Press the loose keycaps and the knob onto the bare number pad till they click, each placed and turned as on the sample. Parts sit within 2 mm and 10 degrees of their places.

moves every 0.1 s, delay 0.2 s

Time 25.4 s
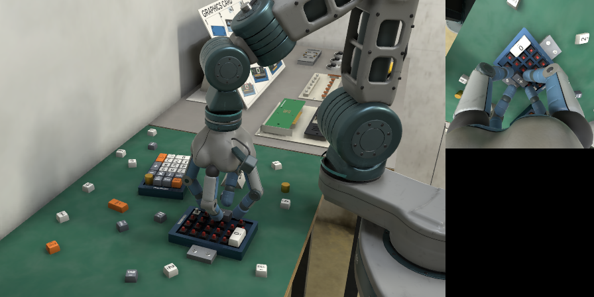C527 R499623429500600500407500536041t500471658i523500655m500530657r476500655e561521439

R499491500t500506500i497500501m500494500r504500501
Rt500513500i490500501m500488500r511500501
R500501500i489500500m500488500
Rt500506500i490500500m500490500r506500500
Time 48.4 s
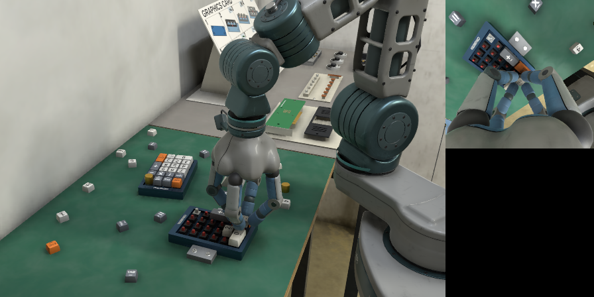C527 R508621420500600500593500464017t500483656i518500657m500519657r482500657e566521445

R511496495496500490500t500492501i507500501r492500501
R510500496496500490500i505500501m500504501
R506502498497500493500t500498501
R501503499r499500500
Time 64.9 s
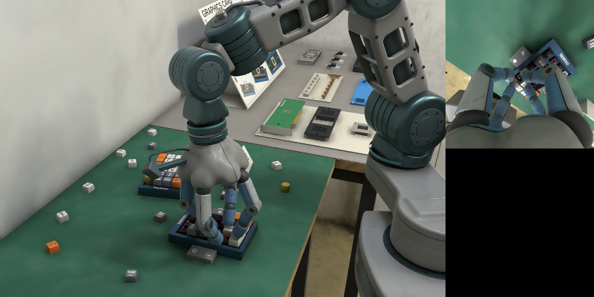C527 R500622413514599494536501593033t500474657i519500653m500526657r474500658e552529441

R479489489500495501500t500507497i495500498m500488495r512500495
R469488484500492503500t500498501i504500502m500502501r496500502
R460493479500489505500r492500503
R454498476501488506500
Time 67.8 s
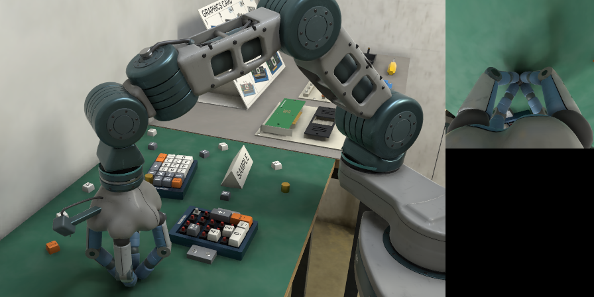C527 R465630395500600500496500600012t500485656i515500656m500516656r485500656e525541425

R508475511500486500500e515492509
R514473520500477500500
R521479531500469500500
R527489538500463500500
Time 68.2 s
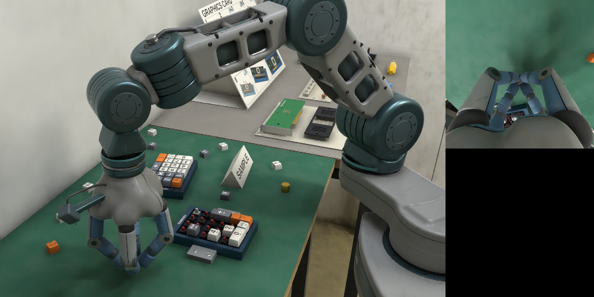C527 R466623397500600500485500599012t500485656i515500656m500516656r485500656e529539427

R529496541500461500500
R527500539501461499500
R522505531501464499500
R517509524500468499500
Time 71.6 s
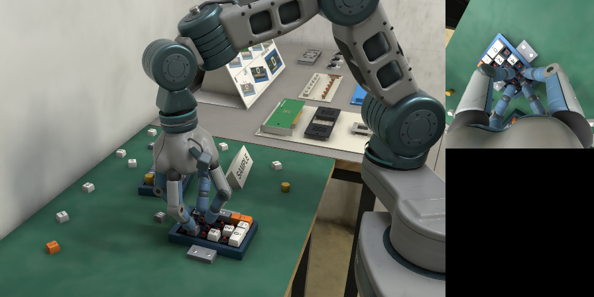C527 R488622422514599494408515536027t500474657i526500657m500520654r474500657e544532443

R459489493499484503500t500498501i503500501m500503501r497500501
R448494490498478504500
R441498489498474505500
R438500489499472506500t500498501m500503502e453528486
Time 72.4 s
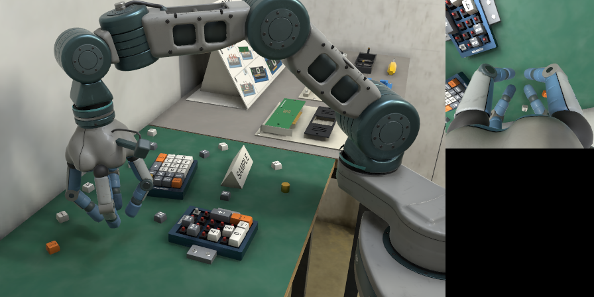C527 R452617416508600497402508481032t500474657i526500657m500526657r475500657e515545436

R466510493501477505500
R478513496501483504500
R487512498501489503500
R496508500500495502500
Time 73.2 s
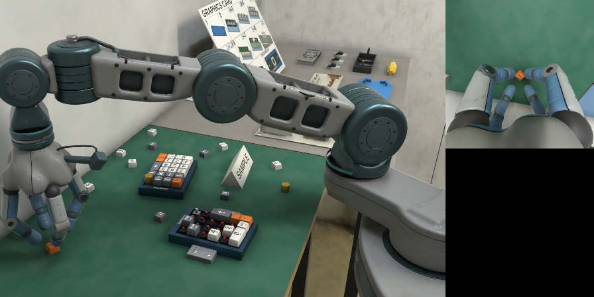C527 R429623412500600500422500437032t500474658i526500657m500525658r475500657e498567429

R499519500t500504499i495500499m500494498r504500499
R499517500t500505500i496500500m500495500r504500500
R500508500t500505500i491500500m500495500r509500500
R500503500t500504501i496500501m500497501r503500501
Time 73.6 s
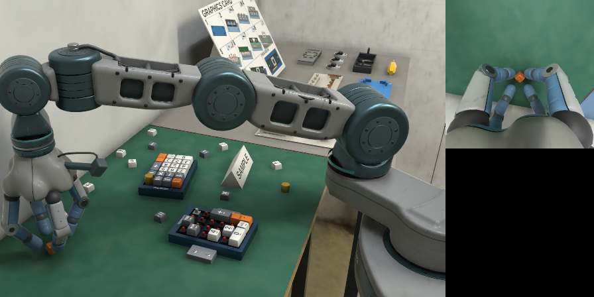C527 R429627412500600500422500437031t500475657i525500657m500524657r475500657e498571429

Rt500505500i496500500m500496500r504500500
Rt500501500m500498500r501500500
Rt500504498i493500497m500493497r507500497
Rt500507497i489500495m500489495r511500495
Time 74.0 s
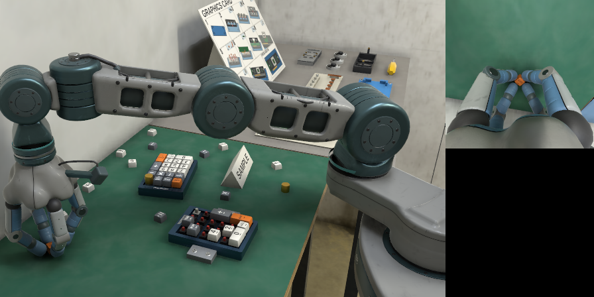C527 R429630412500600500422500437019t500481658i519500658m500519658r481500657e498573429

Rt500502500i499500500m500498500r502500500
Rt500501499i498500499m500498499r502500499
Rt500503498i493500497m500494497r506500497
R500499500500501500500t500506496i489500494m500489494r511500494
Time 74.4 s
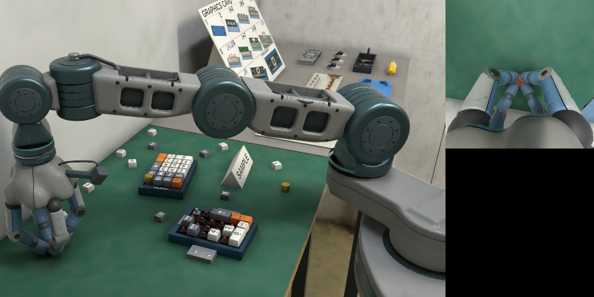C527 R429630412500600500422500437012t500484657i515500656m500515656r484500656e498573429

R501494500500503500500t500506497m500490495r510500495
R502488500500507500500
R507481501500516500500i491500495
R512477501500525500500
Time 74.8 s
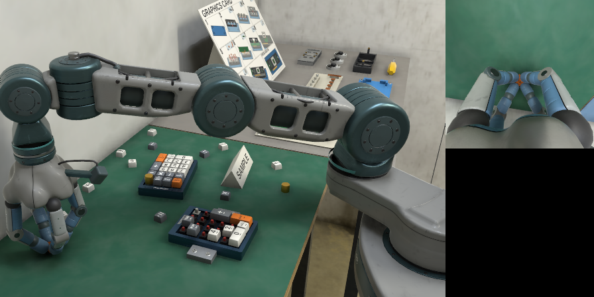C527 R429629412500600500421500439011t500484656i515500656m500515656r485500656e498572429

R521477503500534500500
R528481504500540500500e526485509
R534489505500543500500e529491515
R536496506500544499500e531496515
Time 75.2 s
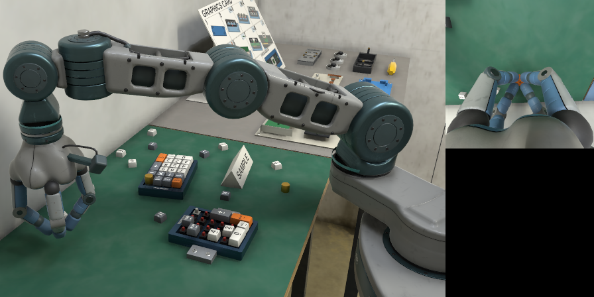C527 R434620412500600500405500470011t500484656i515500656m500515656r485500656e504564429

R537501506500544499500
R537501504499544499500e540484503
R537501505499544500500
R537500506500544500500e540463503
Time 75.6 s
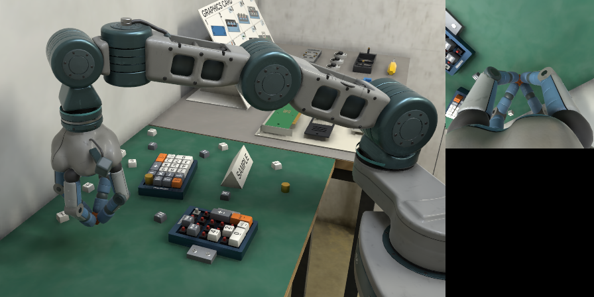C527 R449617415500600500406499535011t500484656i515500656m500515656r485500656e518564434

R538500506500543499500
R538501506500543499500
R536501505500544499500
R532502504500543499500
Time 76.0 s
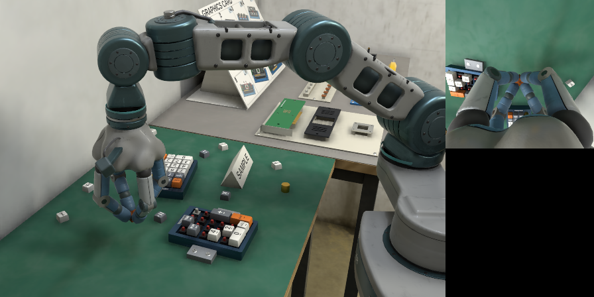C527 R465617417499600500447499585011t500484656i515500656m500515656r485500656e535551435

R526504504499540499500e524487503
R521506503499536499500e517482505
R514506502500526499500e509485503
R507506501500517500500e504491502
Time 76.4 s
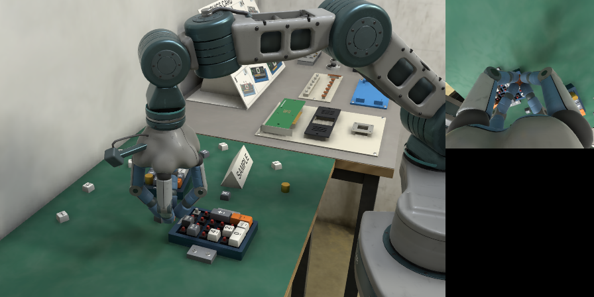C527 R479618419499600500508500600011t500484656i515500656m500515656r485500656e549545436

R503504500500508500500
hold
hold
R501501501500500500500t500503499i493500497m500493497r507500497
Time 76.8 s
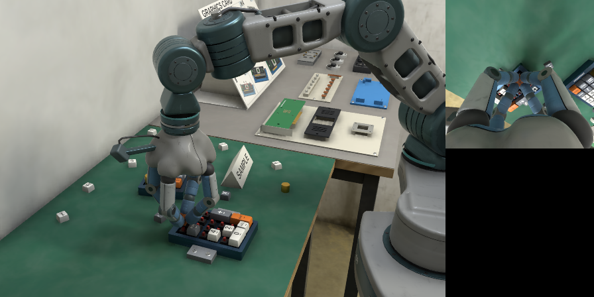C527 R483621419500600500536500593011t500484656i515500656m500515656r485500656e552541437

R502503501t500501500i498500499m500498499r503500499
Rt500499500i501500500m500501500r499500500
R500501500t500497500i503500500m500503500r497500500
Rm500503500
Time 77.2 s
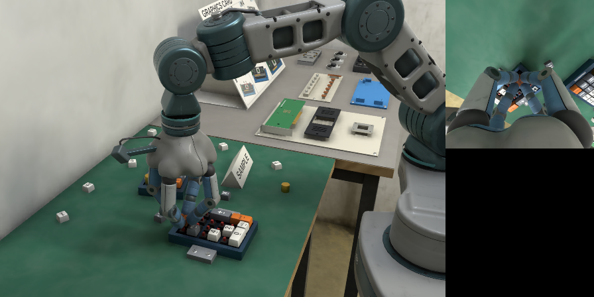C527 R483621420500600500536500593012t500484656i515500656m500515656r484500656e552541437

R501498500500500499500t500500499i500500499m500500499r500500499
R505495498498500495500t500494500i507500500m500507500r494500500
R508493496496500492500t500493501i508500501m500508501r493500501
R509496496496500490500r492500501
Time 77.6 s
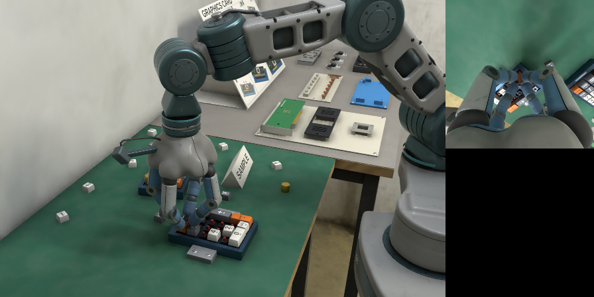C527 R484621420500600500536500593017t500481656i518500656m500518656r482500656e552541437

R509499496496500490500t500496501i505500501m500505501r495500501
R506502498497500493500
R503504500
R500505501
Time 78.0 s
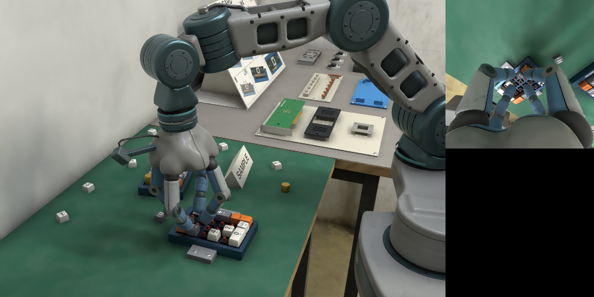C527 R487619418511599496536500593030t500475657i524500657m500524657r475500657e546541441

R498506501
R497508501
R498511501
Ri505500503
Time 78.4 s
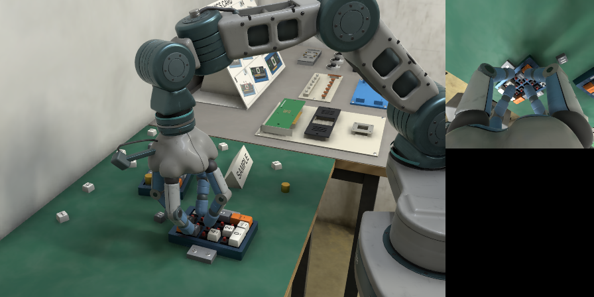C527 R488621418515599494536500593034t500474657i524500656m500526657r474500657e544542442

R501508499i508500505
Ri510500506
Ri512500506
R503505500i510500505
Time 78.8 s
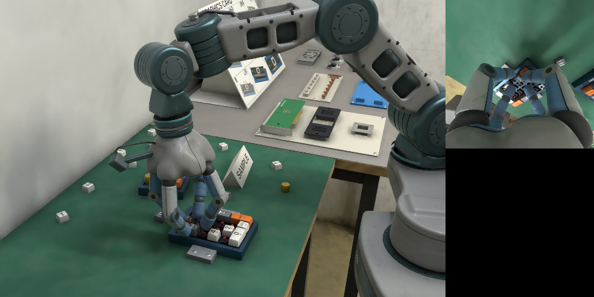C527 R486622418514599494536501593034t500474657i520500653m500526657r474500657e544543441

R505499503500499498500t500503499i504500502m500495498r505500498
R508493509500497499500t500506498i498500500m500490496r510500496
R514489520499494500500t500508497i493500497m500488495r512500495
R521487530499492502500i492500497e530494508
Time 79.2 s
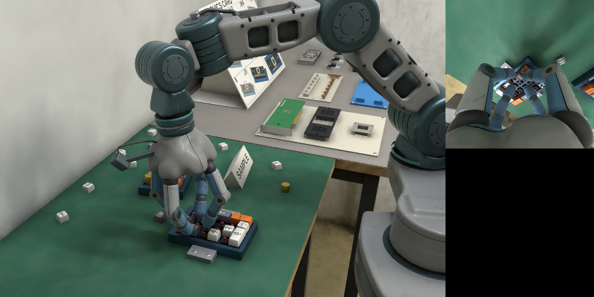C527 R488621419515599494535500594031t500475657i523500655m500524657r476500656e544542441

R526492540499489503500t500496502i506500503m500507503r493500503e540496506
R531497545499486503500e542490505
R532499547500485503500e539481506
R531499548500485503500e536480508
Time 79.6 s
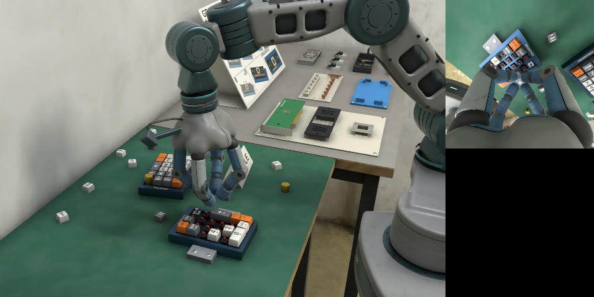C527 R497617433512599495522503598021t500479656i519500655m500519654r482500654e557540444

R531500548500485503500
R532500548501485504500
R532500547501485504500
R531499547501485503500
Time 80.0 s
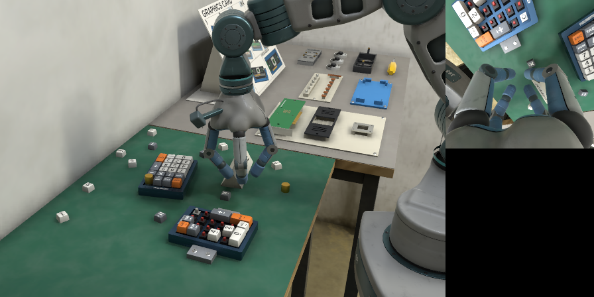C527 R510617454508600496499504600031t500475657i525500657m500525657r475500657e572533448

R529501545501484503500
R527503540501485503500
R522507532501486502500e513494507
R516511525502488502500e507495507
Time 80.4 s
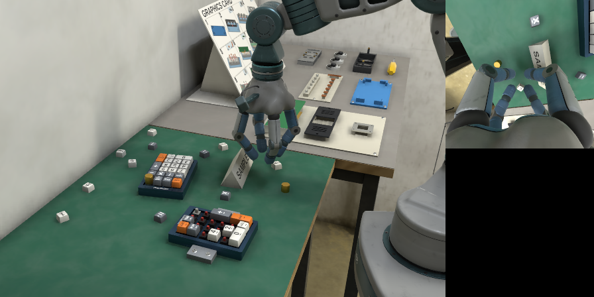C527 R524618474503600498476503597031t500475657i525500657m500525657r475500657e584529450

R509513516502491501500
R506511508501494501500
R502507503
hold
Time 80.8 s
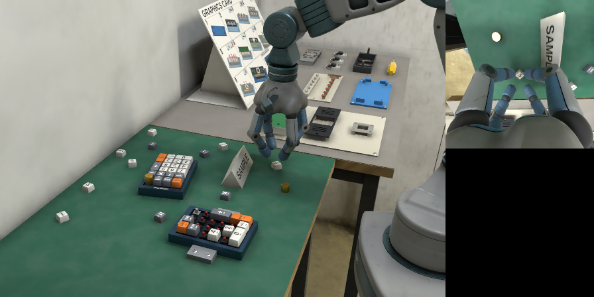C527 R529622483500600500462500592031t500475657i525500657m500525657r475500657e588527453

hold
hold
hold
R500510500500498500500
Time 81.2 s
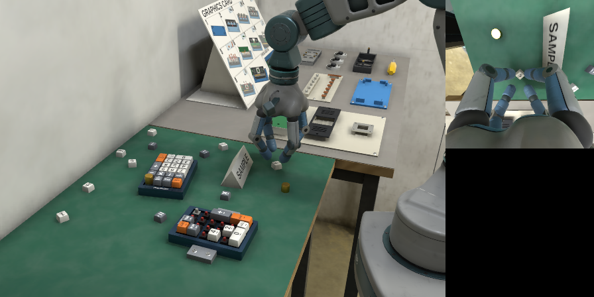C527 R530623484500600500460500592031t500475657i525500657m500525657r475500657e588528454

R500520500500497500500t500503498i495500498m500496498r504500498
R500517500t500505500i495500500m500496500r504500500
R499508500500499500500m500491500r509500500
Ri497500501r507500501
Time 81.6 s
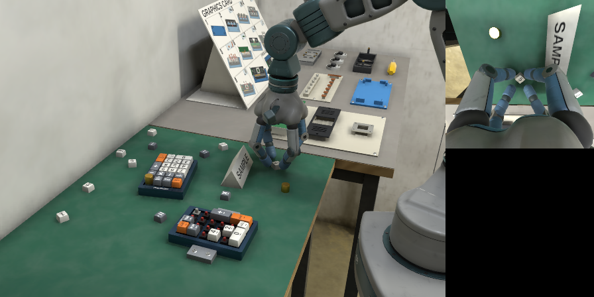C527 R530629484500600500457500590029t500476657i524500657m500524657r476500656e586529454

R500501500t500504501i496500501m500497501r503500501
Rt500505500i495500500m500497500r503500500
Rt500502499i497500499m500498499r502500499
Rt500505498i492500497m500491497r509500497
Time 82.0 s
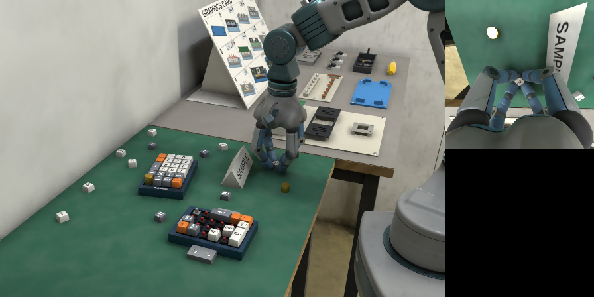C527 R530630484500600500457500590017t500481658i519500658m500518657r483500657e585529455

Rt500507496i489500494m500487494r513500494
Ri488500494m500487494
hold
R500498499
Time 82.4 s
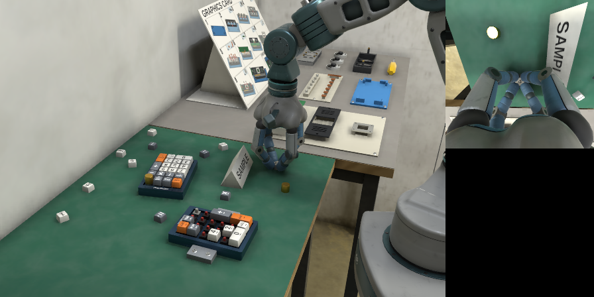C527 R530630484500600500457500590012t500484657i516500657m500515657r485500657e585529455

R499490498500501500500
R497481494500503500500
R492473484500507500500
R486472472500511500500
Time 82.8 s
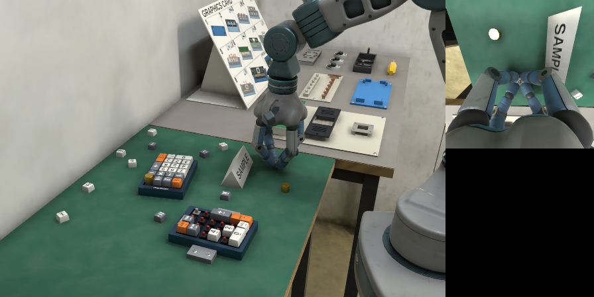C527 R530627483500600500458500591011t500484656i516500657m500515657r486500657e586528454

R479481458500514500500
R475492448500517500500e490501487
R472498443500518499500e485503487
R472499442499518500500e481504489
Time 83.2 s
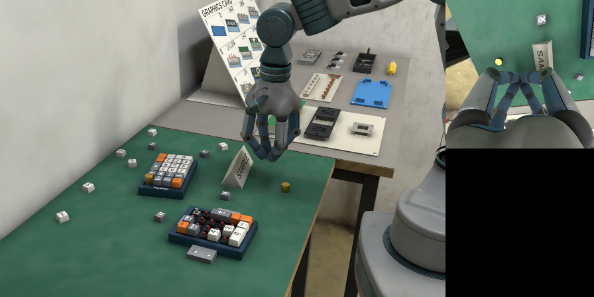C527 R523617469500600500474500597011t500484656i516500657m500515657r486500657e588526450

R471500443499518500500e478502492
R473500443499519500500e474500494
R474501445500519500500e472500494
R476501451500518501500e473504491
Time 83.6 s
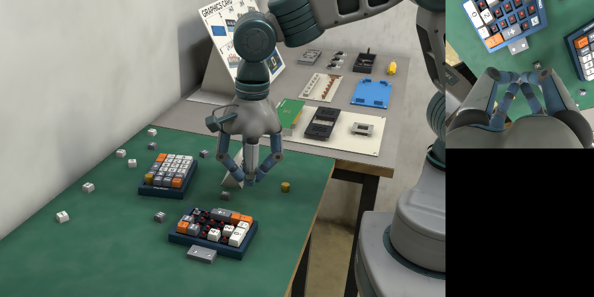C527 R511617444500600500502500600011t500484656i516500657m500515657r486500657e579527445

R480503459499517501500e476504492
R484504467499515501500
R488507477500511500500
R493508486500507500500
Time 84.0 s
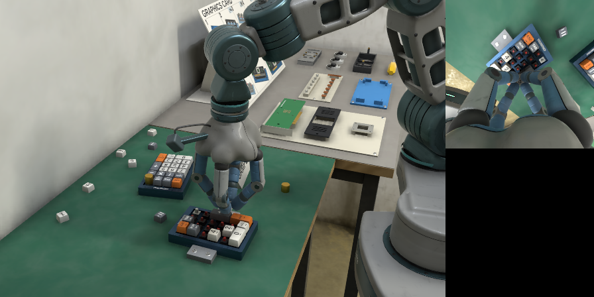C527 R501618424500600500528500596011t500484656i516500657m500515657r486500657e568528442

R497505494
hold
hold
R500503500t500504498i492500496m500491496r509500496
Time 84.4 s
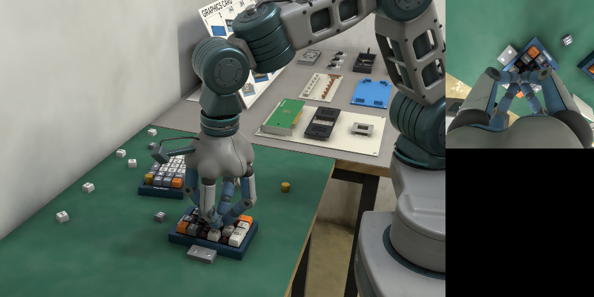C527 R498620419500600500536499593011t500484656i516500657m500515657r486500657e562530439

R500505500t500501500i497500499m500497499r503500499
Rt500499500i501500500m500501500r499500500
Rt500497500i503500500m500503500r497500500
R500499500t500496500i504500500m500504500r496500500
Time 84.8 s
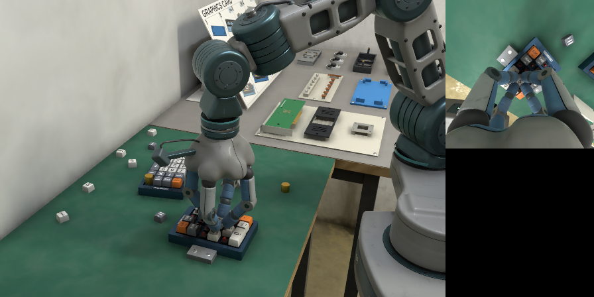C527 R498622419500600500536500593012t500484657i516500657m500515657r485500657e562530439

R501498500499500499500t500500499i500500499m500500499r500500499
R505495498498500496500t500494500i506500500m500507500r493500500
R508493496497500492500t500494500i507500500m500508500r492500500
R510495496496500490500t500493501i507500501
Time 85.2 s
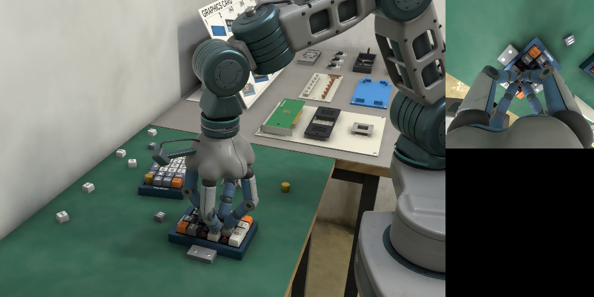C527 R499621419501600500536500593018t500481657i519500657m500518657r482500657e562530440

R509500497496500490500
R506502498497500493500
R501503499r499500500
R499505500
